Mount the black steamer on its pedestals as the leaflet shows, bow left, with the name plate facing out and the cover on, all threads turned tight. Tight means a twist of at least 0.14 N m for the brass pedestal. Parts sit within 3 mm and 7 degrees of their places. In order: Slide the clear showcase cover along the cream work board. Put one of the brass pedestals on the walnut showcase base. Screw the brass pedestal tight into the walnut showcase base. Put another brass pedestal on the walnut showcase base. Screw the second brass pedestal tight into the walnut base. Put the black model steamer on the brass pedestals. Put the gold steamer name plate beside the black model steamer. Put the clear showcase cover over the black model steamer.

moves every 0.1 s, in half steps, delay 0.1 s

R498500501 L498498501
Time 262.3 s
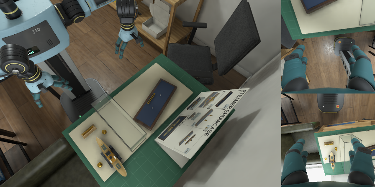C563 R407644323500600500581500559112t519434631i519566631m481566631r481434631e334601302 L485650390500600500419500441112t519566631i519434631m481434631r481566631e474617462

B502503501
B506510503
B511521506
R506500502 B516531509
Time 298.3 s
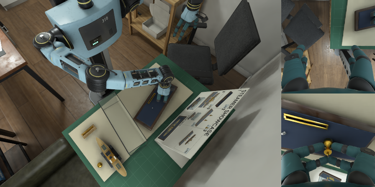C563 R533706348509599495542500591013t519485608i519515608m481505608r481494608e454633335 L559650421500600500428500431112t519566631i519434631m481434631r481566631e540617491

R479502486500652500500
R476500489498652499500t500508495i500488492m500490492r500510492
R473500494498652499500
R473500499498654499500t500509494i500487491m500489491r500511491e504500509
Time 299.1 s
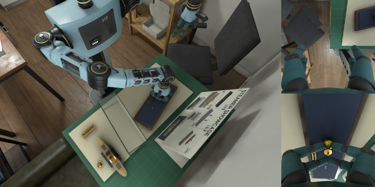C563 R526706346494599492583500444013t519485608i519515608m481505607r481495607e456632337 L559650421500600500428500431112t519566631i519434631m481434631r481566631e540616491

R484502520500652500500e505504506
R488502521499652502500t500511492i500484488m500487488r500514488
R493502523499652502500i500483487m500486488r500514487
R498502522500654500500
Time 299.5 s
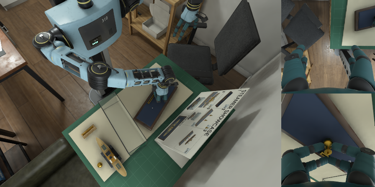C563 R524706349490599499512500401013t518485608i519515608m481505607r481495607e456633337 L559650421500600500428500431112t519566631i519434631m481434631r481566631e540617491

R502502521502654501500e497504497
R505502518502644501500e497502497
R508502515502626501500
R505502510502594501500
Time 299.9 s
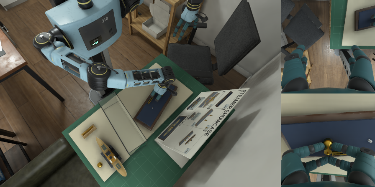C563 R525706353492599507434500425013t518485608i519515608m481505607r481495607e455633337 L559650421500600500428500431112t519566631i519434631m481434631r481566631e540617491

R502502507502556501500
hold
hold
R496502501500502500500
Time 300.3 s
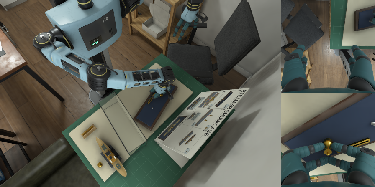C563 R526706354495599509414500450013t518485608i519515608m481505607r481495607e455634336 L559650421500600500428500431112t519566631i519434631m481434631r481566631e540617491

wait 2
Rt500509494i500486491m500489491r500511491
R496502501502496501500t500503498i500495497m500496497r500504497
R496502501502494501500t500499500i500501500m500501500r500499500
R494500500500486500500t500497500i500504500m500503500r500497500
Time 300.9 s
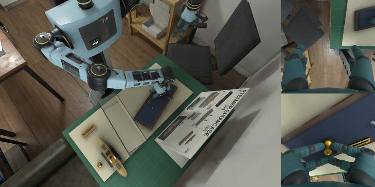C563 R526706354495599509413500450013t518485608i519515608m481505607r481495608e455634336 L559650421500600500428500431112t519566631i519434631m481434631r481566631e540617491

R492500498500462500500t500494500i500506500m500505499r500495499
R491498495500434500500t500490501i500511501m500514500r500486500
R490496491502402501500t500492501i500506501m500514501r500487501e503498511
R487496486500376500500t500498501i500502501e505496510
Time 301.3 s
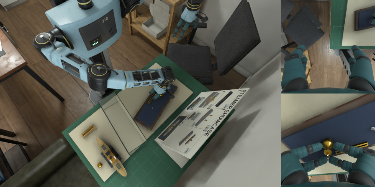C563 R525706353493599508423500436024t518479608i519520608m481510607r481489608e455634337 L559650421500600500428500431112t519566631i519434631m481434631r481566631e540617491

R488496482500360500500r500495501e507494510
R492498479500354500500
R496498478500352500500t500501500
R502498478500350500500t500501500r500499500
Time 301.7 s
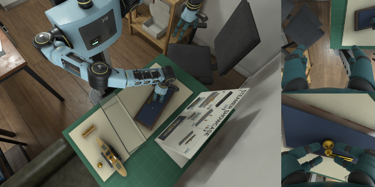C563 R524706351489599501486500401029t518477609i519522609m481521609r481479609e456633338 L559650421500600500428500431112t519566631i519434631m481434631r481566631e540617491

R506498481500350500500e501498502
R509498482500348500500e505494504
R513498485500350500500
R516498488500350500500
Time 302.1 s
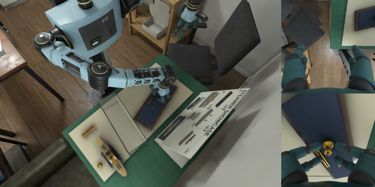C563 R525706347492599493565500424027t518478609i519522609m481522609r481478609e456633338 L559650421500600500428500431112t519566631i519434631m481434631r481566631e540617491

R517500492500350500500
R520500497500348500500e497502497
R518498503498348499500e497498495
R519498507498350499500e499498498
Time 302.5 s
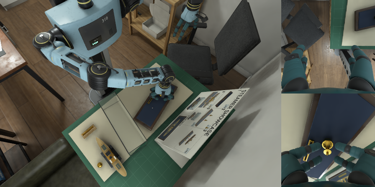C563 R529706346499599490600500499027t518478609i519522609m481522609r481478609e455633337 L559650421500600500428500431112t519566631i519434631m481434631r481566631e540617491

R516498511500350500500e499502498
R513498514500350500500
R510498517500350500500
R507500521501348498500
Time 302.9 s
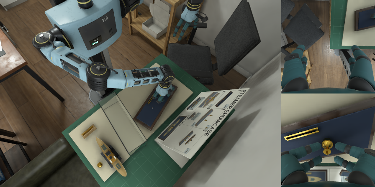C563 R532706347507599493567500574027t518478609i519522609m481522609r481478609e455633336 L559650421500600500428500431112t519566631i519434631m481434631r481566631e540617492

R502500523501348498500e501508498
R498500522500348500500
R492498521498350499500
R488498519500350500500
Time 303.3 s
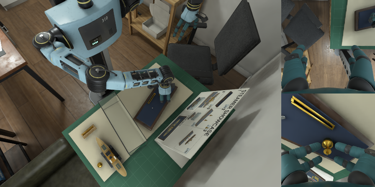C563 R533706351510599501488500599027t518478609i519522609m481522609r481478609e454634335 L559650421500600500428500431112t519566631i519434631m481434631r481566631e540617492

R482498518500350500500
R481500515501352498500e505508506
R478502510501362498500
R479502507500378500500
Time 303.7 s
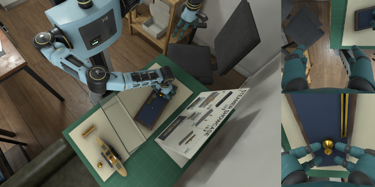C563 R531706354506599508418500557027t518478609i519522609m481522609r481478609e454636335 L559650421500600500428500431112t519566631i519434631m481434631r481566631e540617492

R484500504500416500500
hold
hold
R496500501
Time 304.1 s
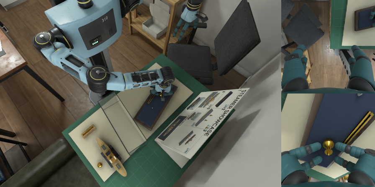C563 R529706355501599510400500506027t518478609i519522609m481522609r481478609e454637336 L559650421500600500428500431112t519566631i519434631m481434631r481566631e540617492

hold
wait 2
Rt500505500i500495500m500495500r500505500
hold
Rt500505500i500495500r500505500
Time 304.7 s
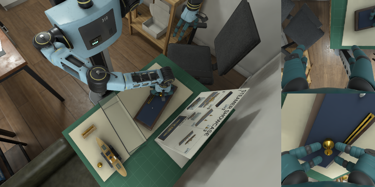C563 R529707355501599510400500504026t518479609i519521609m481521609r481479609e454637336 L559650421500600500428500431112t519566631i519434631m481434631r481566631e540617492

Rt500505500m500495500r500505500
Rt500501500i500501500m500495500r500505500
Rt500499500r500505500
Rm500495500r500505500
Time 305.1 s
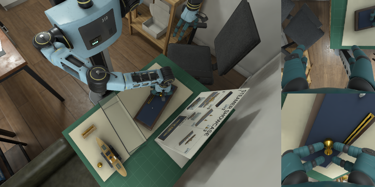C563 R529706355501599510400500504018t519484609i519518609m481515609r481485609e454637336 L559650421500600500428500431112t519566631i519434631m481434631r481566631e540617492

Rm500495501r500505500
Rr500505500
Rm500495500r500505500
Rm500495500r500505500
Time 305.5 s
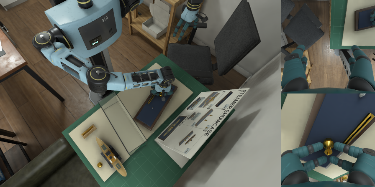C563 R529707355501599510400500504020t518483609i519519609m481510609r481490609e454637336 L559650421500600500428500431112t519566631i519434631m481434631r481566631e540617492

Rt500503498i500496498m500497497r500503498
R498498499500504500500t500504498i500495497m500497497r500503497
R502498499500530500500i500495498m500497497
R507498498500560500500
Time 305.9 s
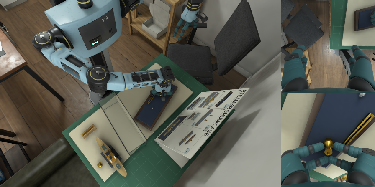C563 R529706355501599510400500505016t518485608i519517608m481507608r481494608e454637336 L559650421500600500428500431112t519566631i519434631m481434631r481566631e540617492

R511500497500598500500t500502500i500497499m500496498r500503498e500496500
R514500494501626498500i500496499r500504498e499492496
R514500487501642498500t500503499i500495498m500495497r500504497e499490496
R511500482501650498500i500495498r500505497e501492498
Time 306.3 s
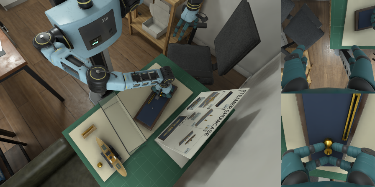C563 R531706354506599508418500557013t518486608i519515607m481506608r481494608e454636335 L559650421500600500428500431112t519566631i519434631m481434631r481566631e540617491

R508500479500652500500t500504498i500494497m500494496r500506496e505492506
R504500478500654500500m500493496r500507496e506492508
R498500479501654498500t500505497i500493496m500493495r500507495e503492503
R493500479501654498500m500492495e507492506
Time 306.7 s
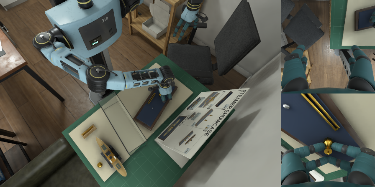C563 R533706350510600501489500599012t518486608i519515608m481506608r481494608e454635335 L559650421500600500428500431112t519566631i519434631m481434631r481566631e540617491

R489500480501654498500t500506497i500492495m500492494r500508494e505496506
R484502483501654498500e506496508
R481502486500654500500t500507496i500491494m500491493r500509493e507496512
R478502490500654500500
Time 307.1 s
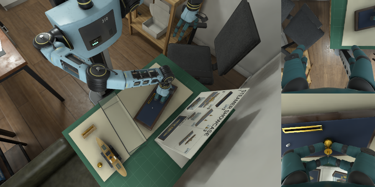C563 R532706347507599493568500573012t518486608i519515608m481505608r481495608e455633336 L559650421500600500428500431112t519566631i519434631m481434631r481566631e540617491

R476502495500654500500i500489493m500490492r500510492
R475500499498654499500
R476500504498654499500t500508495i500488492m500489491r500511491e507500512
R477502508498654499500
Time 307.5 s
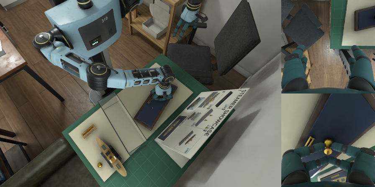C563 R528706345499599490600500495012t519486608i519514608m481505608r481495608e455633337 L559650421500600500428500431112t519566631i519434631m481434631r481566631e540617491

R480502513500654500500t500509494i500487491m500488490r500512490
R481502515500654500500
R484502518500654500500t500510493i500486490m500487488r500513489e506502508
R488502521500654500500
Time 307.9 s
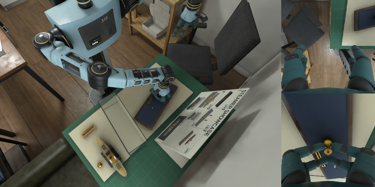C563 R525706347492599494561500421012t519486608i519514608m481505608r481495608e456633338 L559650421500600500428500431112t519566631i519434631m481434631r481566631e540617491

R493502523500654500500i500485489m500486488r500514488
R498502522500654500500t500511492i500485488m500485487r500514487
R502502521502654501500
R507502519502650501500i500484487m500485486r500515486e500502500
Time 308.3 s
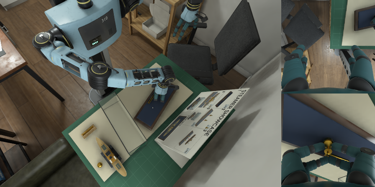C563 R524706351490600502480500402012t519486608i519514608m481505608r481495608e456634338 L559650421500600500428500431112t519566631i519434631m481434631r481566631e540617491

R508502515502634501500
R507502510502612501500
R505502506502576501500
hold
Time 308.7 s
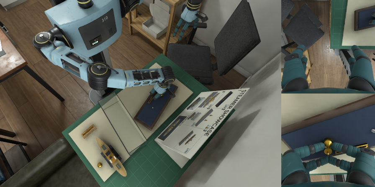C563 R526706354494599508420500440012t519486608i519514608m481505608r481495608e456634337 L559650421500600500428500431112t519566631i519434631m481434631r481566631e540617491

hold
hold
hold
hold
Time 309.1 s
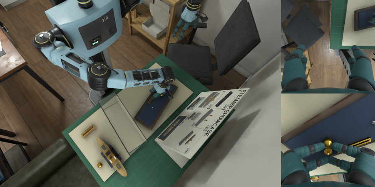C563 R527706355495599509413500450012t519486608i519514608m481505608r481495608e455634337 L559650421500600500428500431112t519566631i519434631m481434631r481566631e540617491

R495502496500498500500t500506496i500491494m500492493r500508493
Rt500501500i500501500m500500501r500500499
R495502496500494500500t500498500i500502500m500502500r500498500
R495500496500488500500t500495500i500505500m500504500r500496500
R491500493500462500500t500490501i500509501m500514500r500486500
R490498493500434500500t500489501i500506501m500514500r500486500
